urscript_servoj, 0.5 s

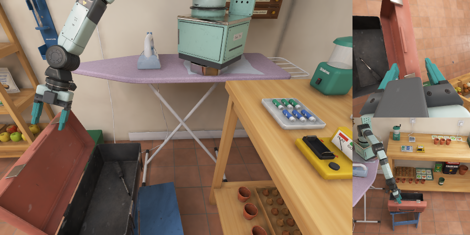R joints 14 85 1 54 -134 -14 74, 710 -160 846, 53 6 -84, 66 -65 37, 70. Camera 776 490 1224, -60 -55 -59, -68 74 0
servoj([0.2428, 1.4836, 0.0101, 0.9429, -2.3367, -0.2517, 1.2848])
rq_move(65)

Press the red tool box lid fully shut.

servoj([0.1670, 1.7110, -0.1701, 0.5795, -2.3268, -0.3872, 1.4795])
